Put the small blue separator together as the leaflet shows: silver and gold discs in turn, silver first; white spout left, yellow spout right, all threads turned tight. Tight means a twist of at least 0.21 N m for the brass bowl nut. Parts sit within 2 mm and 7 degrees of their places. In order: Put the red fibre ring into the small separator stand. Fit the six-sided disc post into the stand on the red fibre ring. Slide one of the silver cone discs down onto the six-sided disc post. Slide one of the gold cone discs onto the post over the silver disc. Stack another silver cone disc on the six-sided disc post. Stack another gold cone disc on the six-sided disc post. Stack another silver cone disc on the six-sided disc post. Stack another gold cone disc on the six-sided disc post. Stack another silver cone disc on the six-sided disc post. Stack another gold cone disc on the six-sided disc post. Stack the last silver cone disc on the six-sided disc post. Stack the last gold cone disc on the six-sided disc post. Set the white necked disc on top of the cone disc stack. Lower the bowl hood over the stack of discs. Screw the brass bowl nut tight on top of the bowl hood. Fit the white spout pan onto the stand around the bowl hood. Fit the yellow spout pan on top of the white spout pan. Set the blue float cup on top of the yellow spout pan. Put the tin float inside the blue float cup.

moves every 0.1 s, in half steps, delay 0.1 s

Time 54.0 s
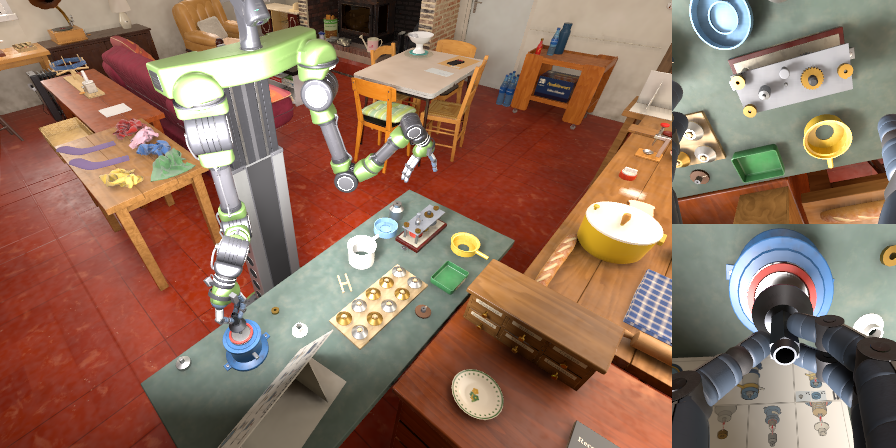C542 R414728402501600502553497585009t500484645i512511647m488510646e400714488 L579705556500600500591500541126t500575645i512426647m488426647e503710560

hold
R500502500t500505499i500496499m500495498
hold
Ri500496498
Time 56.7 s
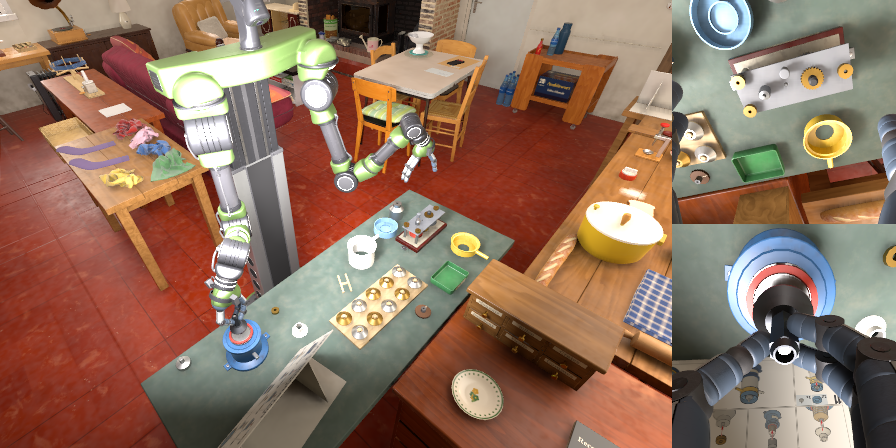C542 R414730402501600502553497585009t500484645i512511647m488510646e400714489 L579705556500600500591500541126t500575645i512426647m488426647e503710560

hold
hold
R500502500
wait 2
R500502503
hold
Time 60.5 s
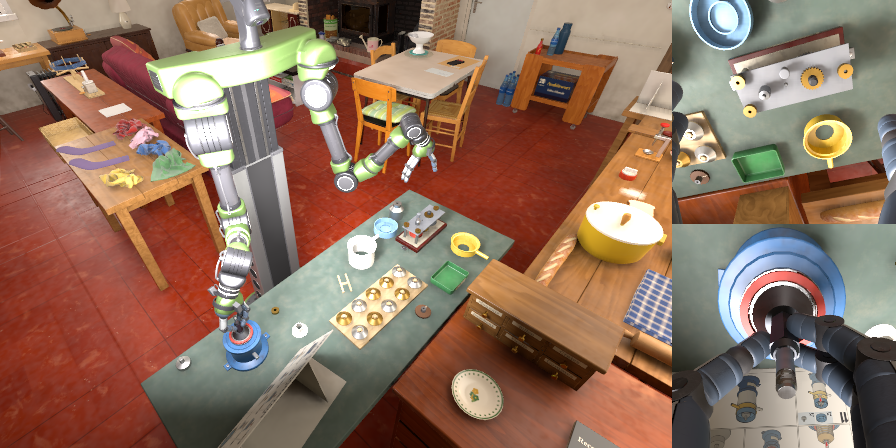C542 R414739402501600502553497585009t500484645i512511647m488510646e399714493 L579705556500600500591500541126t500575645i512426647m488426647e503710560

R499498501
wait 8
Rt500503499i500497499m500498500
Rt500501500i500499500m500499500
Rt500499500i500501500m500501500
Rt500497500i500503500m500503500
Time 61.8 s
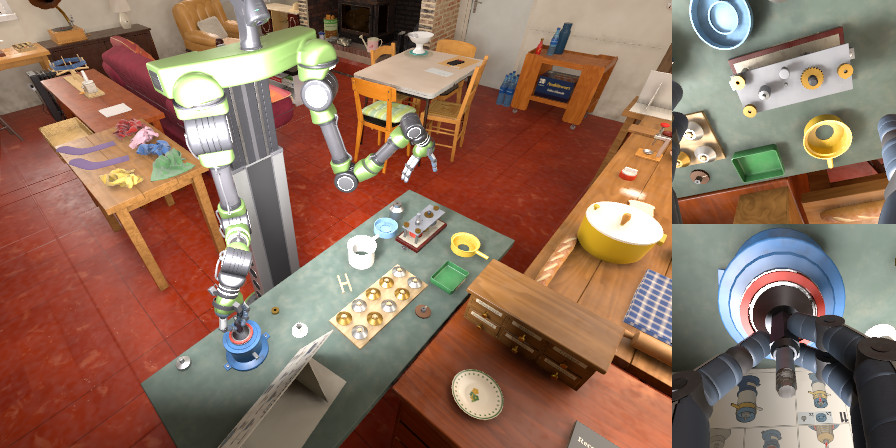C542 R414739402501600502553497585010t500484645i512511647m488510646e399714493 L579705556500600500591500541126t500575645i512426647m488426647e503710560

Rt500496500i500504500m500504500
Rt500493500i500510500m500510500
Ri500512499m500512500
Ri500508499m500508500
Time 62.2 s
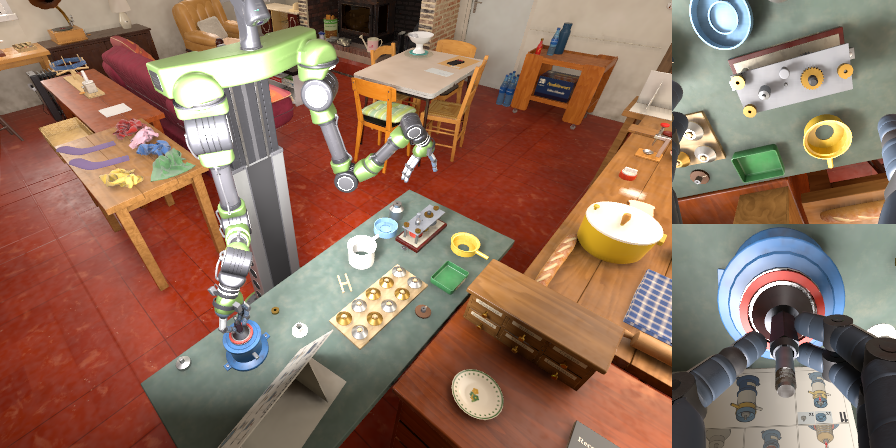C542 R414739402501600502553497585022t500478645i512518647m488517646e399714493 L579705556500600500591500541126t500575645i512426647m488426647e503710560

Rt500499500
hold
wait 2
R499476501i500499500
R501448501
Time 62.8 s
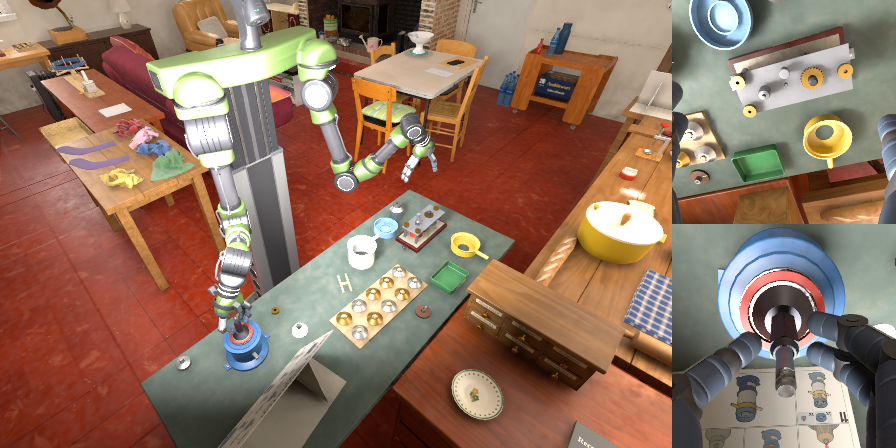C542 R414739402501600502553497585030t500476645i512524646m488523646e399714493 L579705556500600500591500541126t500575645i512426647m488426647e503710560

R504414501500496500500
R509392503500490500500t500495500i500504500m500505500
R521376504500486500500t500487500i500513500m500513500
R541374507500484500500t500484500i500516500m500516500
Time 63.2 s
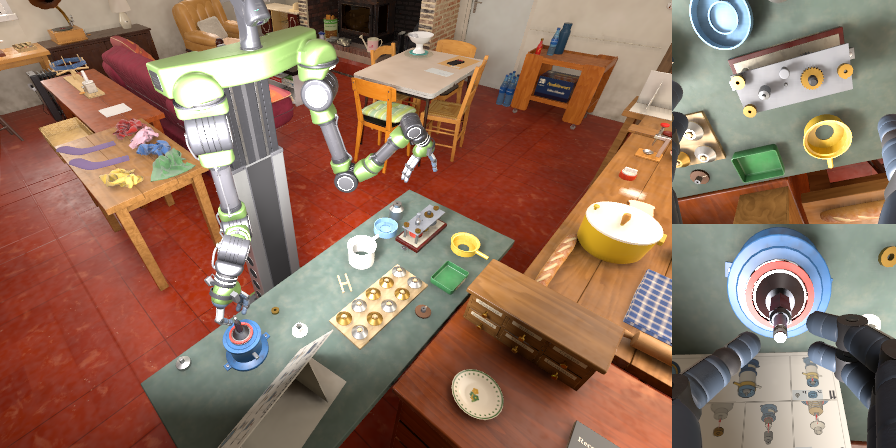C542 R415725403501600502550498586035t500473646i512525646m488525647e400714488 L579705556500600500591500541126t500575645i512426647m488426647e503710560

R571392510500484500500
R599418516500484500500t500494500i500507500
R620454520500484500500
R633486521500484500500
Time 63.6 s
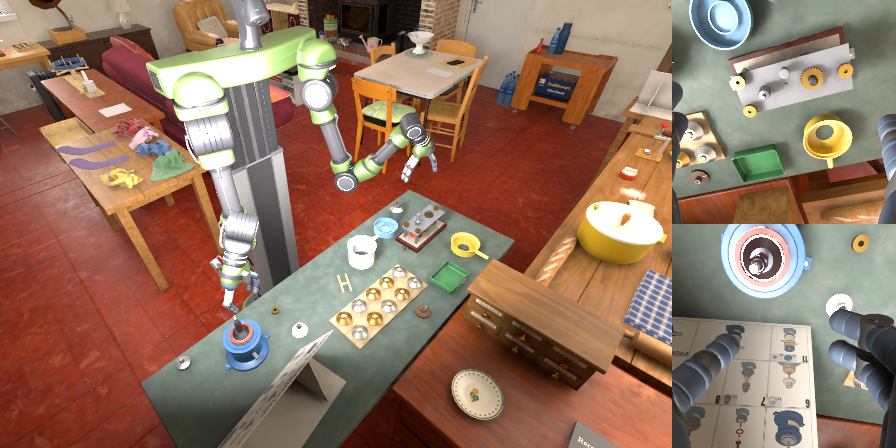C542 R427708404500600502542498591062t500460646i512539646m488539646e406713475 L579705556500600500591500541126t500575645i512426647m488426647e503710560

R636518521500484500500
R633536521500484500500
R629552520500484497500
R625560518500484497500
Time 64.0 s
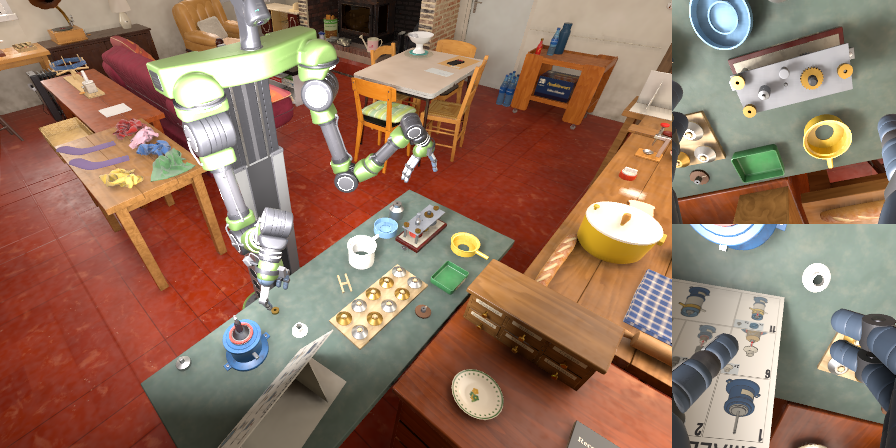C542 R450710408499600501533499594063t500460646i512539646m488539646e413711472 L579705556500600500591500541126t500575645i512426647m488426647e503710560

R622568518500486497500
R619574518499486499500
R616578518499486499500
R615582517499484499500
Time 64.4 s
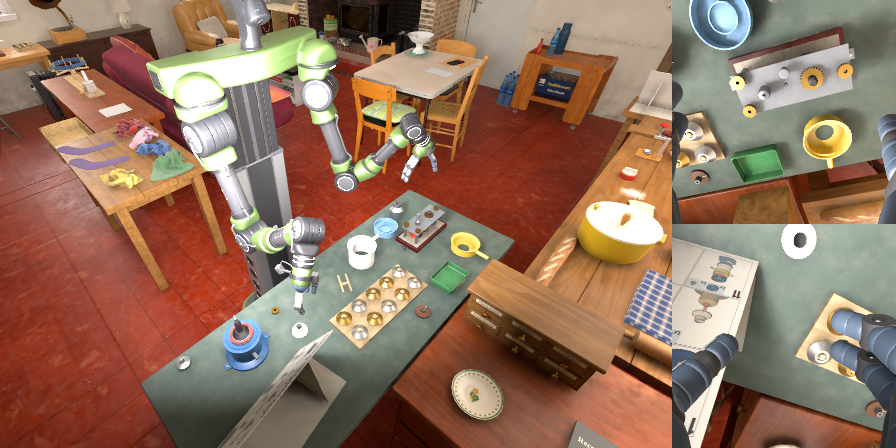C542 R469720410499600501526499597063t500460646i512539646m488539646e418711473 L579705556500600500591500541126t500575645i512426647m488426647e503710560

R611586516500484497500
R608590516500484497500
R606594514500484497500
R603596514499484499500
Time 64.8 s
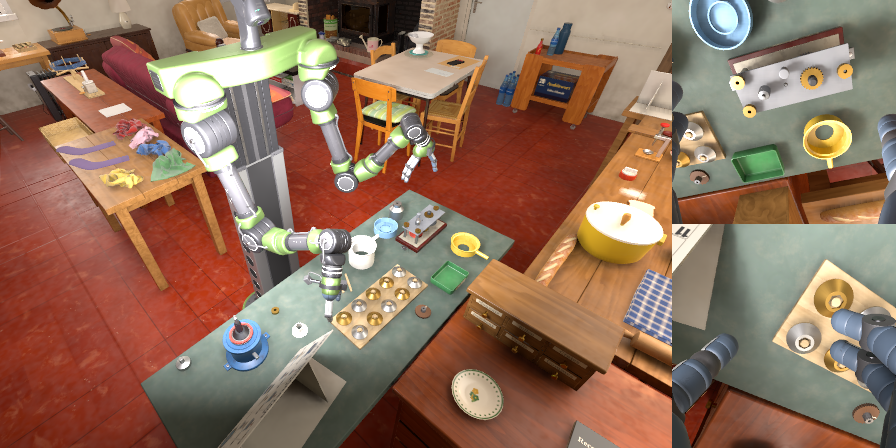C542 R488734413499600501517499599063t500460646i512539646m488539646e424710473 L579705556500600500591500541126t500575645i512426647m488426647e503710560

R599600513499484499500
R591602513500484497500
R567598509500486497500
R540584505500490497500
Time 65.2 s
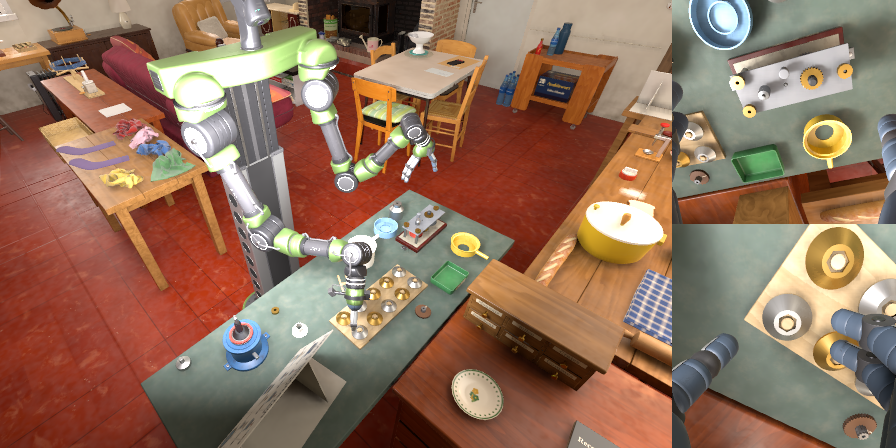C542 R507753416499600501507499600063t500460646i512539646m488539646e431707472 L579705556500600500591500541126t500575645i512426647m488426647e503710560

R516556501500494497500
R503528500
hold
hold
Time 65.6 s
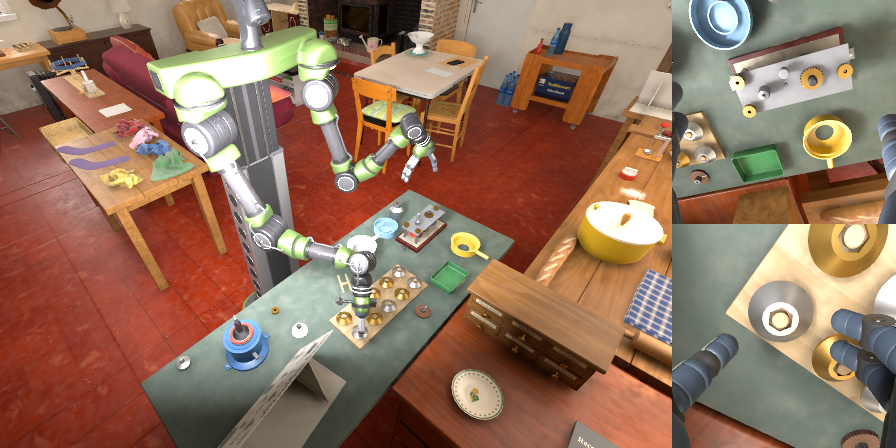C542 R511762416499600501503499600063t500460646i512539646m488539646e434706471 L579705556500600500591500541126t500575645i512426647m488426647e503710560

hold
hold
R497524497499500499500
R496546496
R494562497
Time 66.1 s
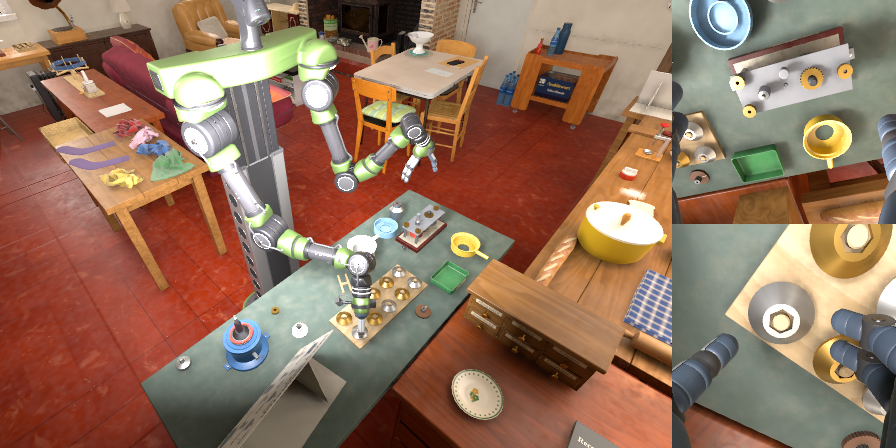C542 R511764416500600500503500600063t500460646i512539646m488539646e434706471 L579705556500600500591500541126t500575645i512426647m488426647e503710560

R496556499
R497538500
hold
hold
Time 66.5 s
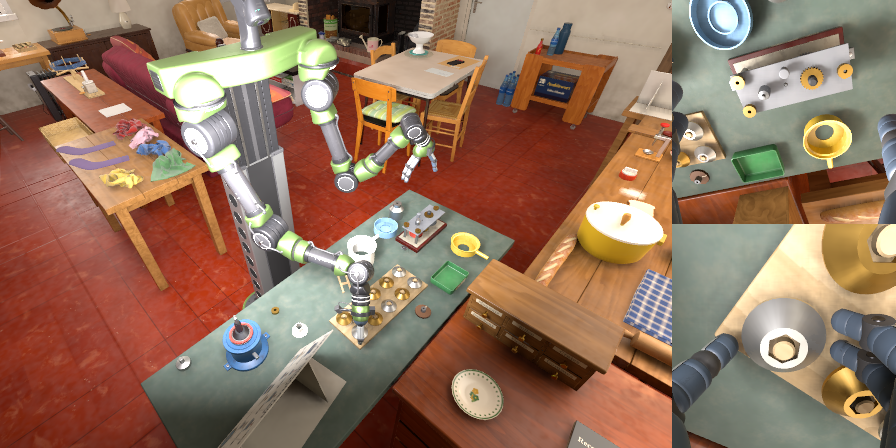C542 R511773416500600500503500600063t500460646i512539646m488539646e434706471 L579705556500600500591500541126t500575645i512426647m488426647e503710560

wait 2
Rt500505500i500495500m500495500
R497496500
Rt500505500i500495500m500495500
Rt500505500i500495500m500495500
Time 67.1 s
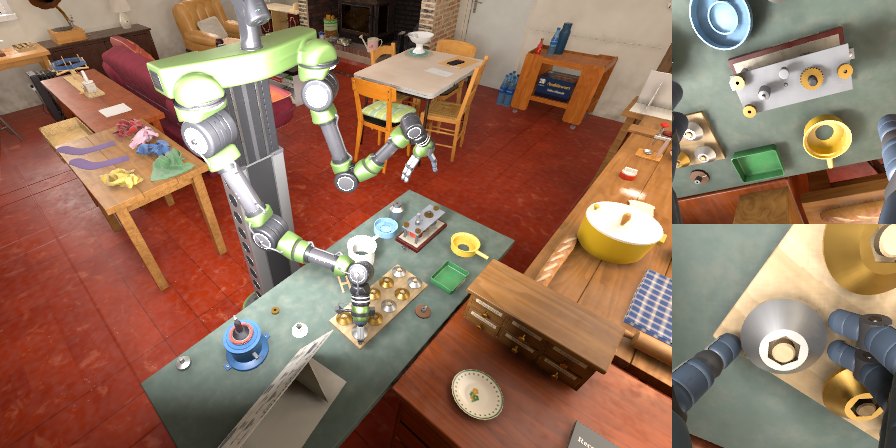C542 R511773416500600500503500600059t500462646i512537646m488537646e434706471 L579705556500600500591500541126t500575645i512426647m488426647e503710560

Rt500503499i500498500m500498500
Rt500504499i500497500m500498500
hold
Rt500505500i500495500m500497500
